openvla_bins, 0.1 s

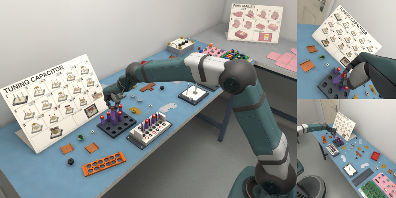R -156 36 1007, -5 81 59, -81 -38 45, 6, tips 15 31 124, 16 59 125, 7 44 63. Base. Camera 797, 3 -80 -60

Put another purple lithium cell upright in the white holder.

145 132 123 128 128 128 0 128 128 128 128 128 128 128 128 128 128 128 128
